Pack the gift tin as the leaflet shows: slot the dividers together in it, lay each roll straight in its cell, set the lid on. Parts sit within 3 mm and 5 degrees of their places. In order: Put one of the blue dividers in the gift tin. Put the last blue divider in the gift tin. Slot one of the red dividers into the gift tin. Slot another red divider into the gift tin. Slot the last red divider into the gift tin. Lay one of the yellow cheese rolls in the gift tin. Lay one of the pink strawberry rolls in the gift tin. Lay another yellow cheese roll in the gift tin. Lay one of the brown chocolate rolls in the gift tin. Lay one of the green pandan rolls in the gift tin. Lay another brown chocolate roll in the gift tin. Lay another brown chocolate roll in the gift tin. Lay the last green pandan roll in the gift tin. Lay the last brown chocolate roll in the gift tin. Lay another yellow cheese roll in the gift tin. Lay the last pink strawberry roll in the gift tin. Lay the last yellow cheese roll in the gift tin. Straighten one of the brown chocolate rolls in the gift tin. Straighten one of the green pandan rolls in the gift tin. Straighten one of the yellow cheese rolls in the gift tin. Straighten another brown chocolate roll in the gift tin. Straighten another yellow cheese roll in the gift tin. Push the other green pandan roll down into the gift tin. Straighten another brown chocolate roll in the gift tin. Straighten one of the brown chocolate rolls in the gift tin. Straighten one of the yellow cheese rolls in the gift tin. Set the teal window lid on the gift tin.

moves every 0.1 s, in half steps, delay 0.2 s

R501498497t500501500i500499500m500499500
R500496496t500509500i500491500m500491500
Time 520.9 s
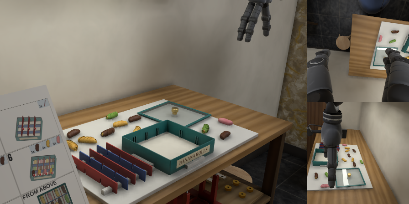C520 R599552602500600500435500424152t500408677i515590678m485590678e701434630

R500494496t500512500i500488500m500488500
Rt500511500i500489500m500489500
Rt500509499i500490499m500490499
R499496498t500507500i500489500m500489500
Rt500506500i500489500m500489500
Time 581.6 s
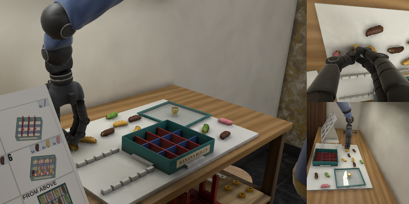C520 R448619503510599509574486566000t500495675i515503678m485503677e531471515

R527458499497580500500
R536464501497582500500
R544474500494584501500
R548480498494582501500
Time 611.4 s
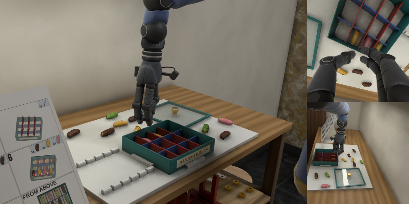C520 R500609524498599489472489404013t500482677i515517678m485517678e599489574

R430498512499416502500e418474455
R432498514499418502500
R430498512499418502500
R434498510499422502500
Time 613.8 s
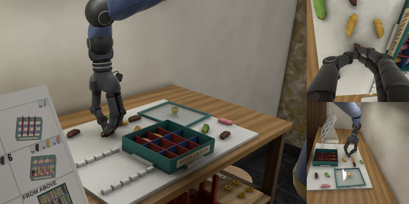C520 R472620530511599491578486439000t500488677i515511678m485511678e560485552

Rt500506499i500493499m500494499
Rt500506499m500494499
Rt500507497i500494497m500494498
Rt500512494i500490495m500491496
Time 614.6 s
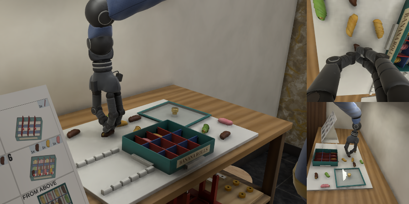C520 R472620530511599491578486439000t500496676i515504677m485504677e560485552

hold
hold
hold
R501472498500510500500
R505446497503522500500
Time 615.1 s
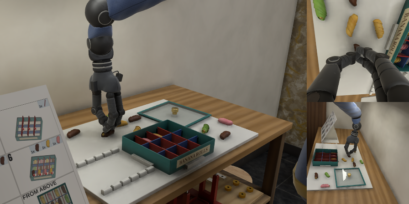C520 R472620530511599491578486439000t500496676i515504678m485504677e560485552

R521428497504546498500
R542430496505564497500
R565446500508574496500e567492545
R581466497508576496500e577496548
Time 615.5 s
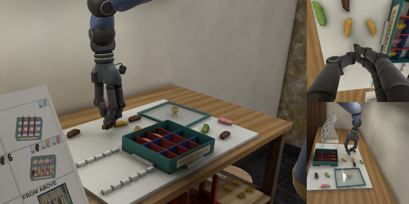C520 R473611529510599491566487426000t500496676i515504678m485504677e565481555

R589484496508578496500e580506548
R589492496510578498500e575490538
R591496497510576498500e577484535
R592496496510576500500e576500534
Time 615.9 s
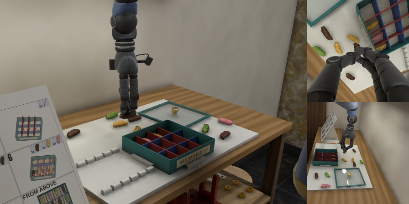C520 R489603530507600493518492402000t500496675i515504678m485504677e582479565

R592500496512576502500e574512533
R588504495512574502500e563482521
R573510496510562500500e542482512
R555512496507548501500e531498510
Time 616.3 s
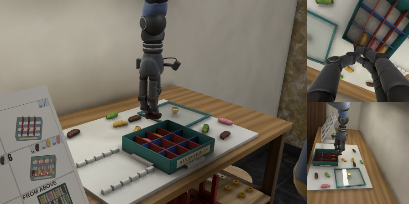C520 R508603530503600498463499407000t500496675i515504678m485504677e598478572

R529512496503526500500
R511504496
R501498498
hold
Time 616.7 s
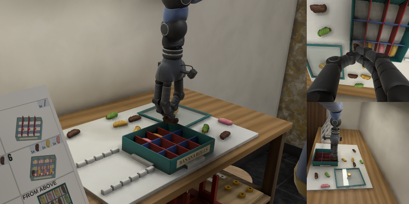C520 R520606529502600503433503426000t500496675i515504678m485504677e605476574

hold
hold
hold
hold
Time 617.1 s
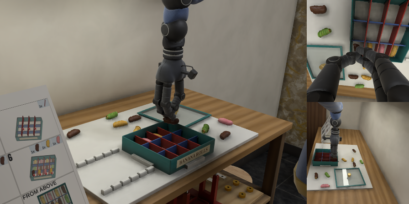C520 R520606530502600502433503426000t500496675i515504678m485504677e605476574

hold
hold
R500524497
R500548497m500491496
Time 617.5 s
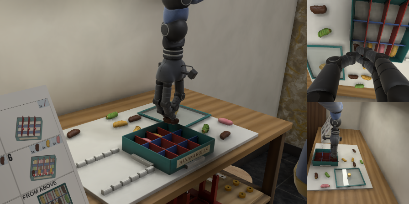C520 R520606530502600502433503426000t500496675i515504678m485504677e605476574

R501558498
R503548497
R501528496502500501500
hold
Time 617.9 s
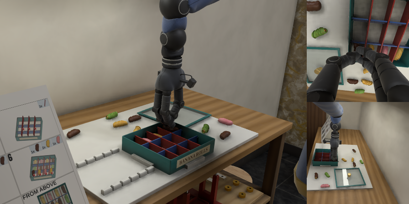C520 R520614530503600502433503426000t500496675i515504678m485504677e604481575

hold
hold
Rt500510495i500492496m500493496
Rt500502498i500499499m500500499
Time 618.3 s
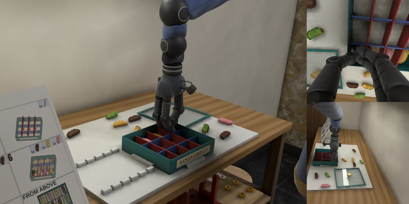C520 R520618530502600503433503426000t500496675i515503677m485503677e603484575

Rt500492500i500507500m500508500
Rt500489501i500510501m500511501
Rt500488502i500512501m500512502
Rt500488503i500513502m500513503
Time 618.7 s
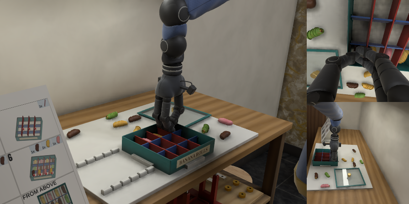C520 R520618530502600503433503426000t500495675i515504677m485503676e603484575

Rt500487503i500514503m500514504
Rt500487504i500514504m500515505
Rt500486504i500515505m500516505
Rt500485505i500515505m500517505
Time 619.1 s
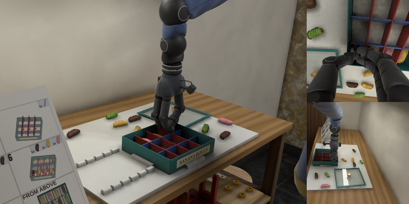C520 R520617529502600503433503426000t500491674i515507675m485506675e603484575

Rt500484506i500516506m500518506
R501508498t500484506i500516506m500518506
Rt500483506i500517506m500519506
Rt500483506i500517507m500519507
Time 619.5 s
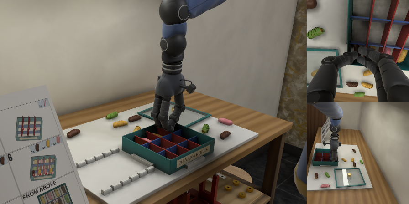C520 R520617529502600503433503426000t500489674i515510675m485509675e603483575

R501506498t500482506m500519507e500500500
R501502498i500518507m500520507
R501500498t500481506m500520506
R503500497t500481506i500518505m500520506
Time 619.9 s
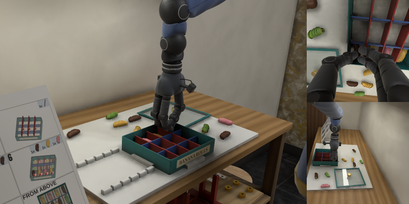C520 R520616530502600503433503426000t500489675i515511677m485511677e603482575

R503498497t500480505m500519505
R503494497t500477504i500519503m500521504
R503488497t500477504i500519503m500521504
R501482498t500479503
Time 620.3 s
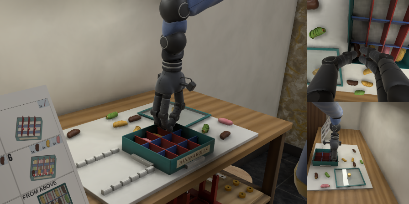C520 R520615530502600503433504426006t500486677i515515679m485515679e603481575

R503472500i500507501m500504500
R504464501t500486503i500490498m500488497
R506476499t500494501i500486496m500484496
Rt500512498i500487497m500487497
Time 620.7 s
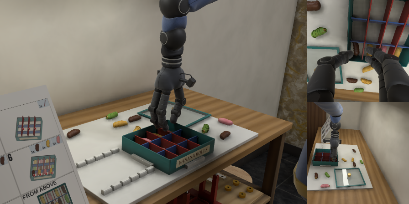C520 R519611529502600503433503426037t500473678i515532682m485533682e604479575

R500496497t500516497
Rt500514497
hold
hold
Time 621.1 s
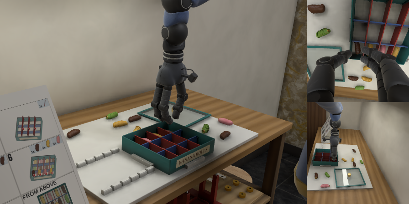C520 R520608530502600503433503426021t500474678i515518679m485518679e605478575

R510496503500482497500
R527498512498452496500t500501500e520486504
R540498518497430495500e527484505
R546498520497420495500e532484506
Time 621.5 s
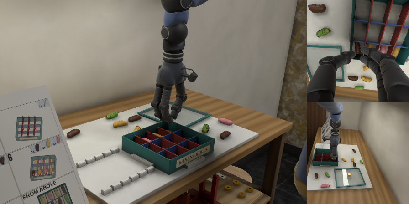C520 R521608530503600503436504423013t500481677i515517679m485517678e605477575

R544500519495418493500e533486507
R543498520494418495500e535486505
R543498520494418495500e535488505
R543498520492416494500e536484507
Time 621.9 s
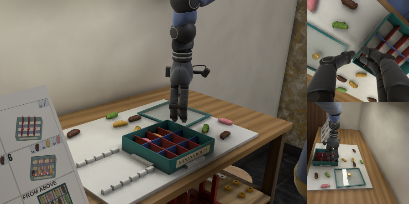C520 R530608534505600502486503401013t500482677i515517679m485517678e612473576

R546500520491416495500e533490504
R544500519489416494500e536490507
R544500519488416495500e533490504
R545500521488418495500e532488503
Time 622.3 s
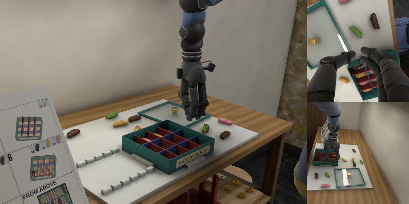C520 R539609539508600500545497411013t500482677i515517679m485517678e619469577

R543500520488422495500e541514510
R542504519488428495500e547530515
R533504514491450498500
R513500506496478499500
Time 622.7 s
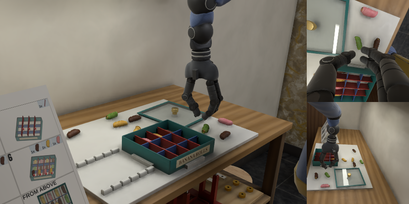C520 R548609544512599498587489452013t500482677i515517679m485517678e627468578

hold
hold
R500502497t500501500i500498500m500498500
R501518498t500502499i500498499m500498499
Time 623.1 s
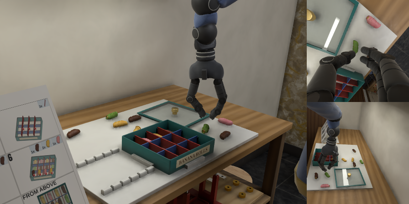C520 R552610546513599496595486473013t500482677i515517679m485517678e631471579

R502538501500498500500t500506498i500494498m500495498
R500546503t500502499i500497499m500498499
R500542500t500506498i500495498m500495498
R500522500t500509497i500493498m500493498
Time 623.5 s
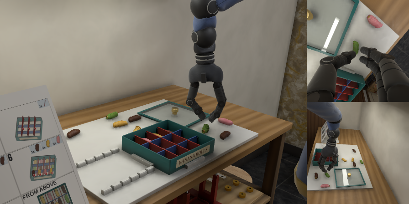C520 R553614546513599496595486474009t500484676i515515678m485515678e630473579

Rt500509496i500493497m500492497
Rt500497501i500502501m500503501
R501498496t500498501i500501501m500501501
Rt500502500i500498500m500498500
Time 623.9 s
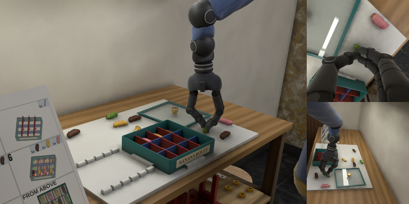C520 R552620547513599496595486474000t500492673i515509676m485509676e629477580

R500498497t500509497i500493498m500493498
hold
Rt500508497i500493498m500494498
Rm500495498
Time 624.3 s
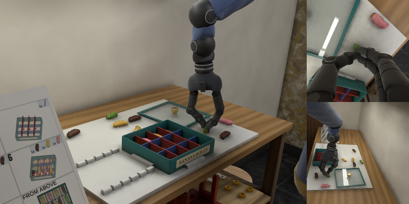C520 R553620547513599496595486474000t500492674i515508676m485508676e629477580

Rt500506498i500495498m500495498
Ri500495498m500495498
Rt500505498
Ri500495498
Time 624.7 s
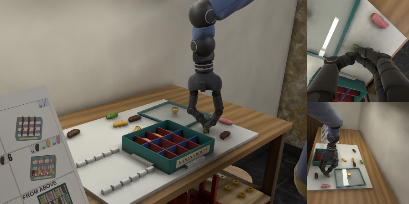C520 R553620547513599496596486474000t500496673i515505676m485506675e629477580

Rm500495499
R500492497
R500470497502508501500
R495444493500522500500t500506498i500494498m500495498e520474498
R481428476499548502500e518474497
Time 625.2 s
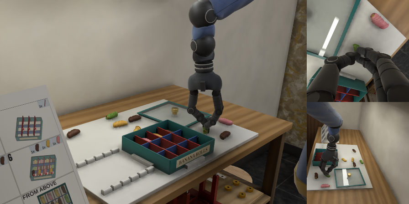C520 R552619547513599496595486473000t500496673i515505676m485505676e629477580

R462424455496570502500e513482497
R447446435496580502500t500507497i500494498m500494498
R435470425494582501500
R428488417494584501500
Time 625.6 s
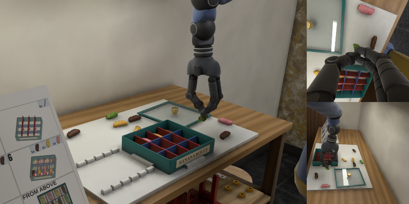C520 R547605541509599490579487439000t500496674i515505676m485505676e632472579

R427496416492584501500t500507497i500493497e465534502
R430498416492582501500e463534501
R431498414492584501500m500493497e462536499
R431498414492584501500t500508496e460540498
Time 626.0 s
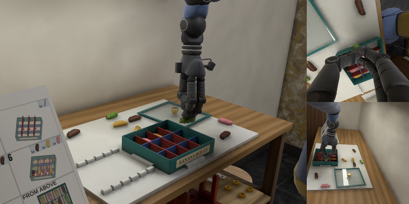C520 R532603524501599483530484406000t500496674i515505677m485505677e625476579

R430498416492582501500e453538495
R430502416492582501500e445540491
R431504417490580500500e444540490
R442512432493566499500
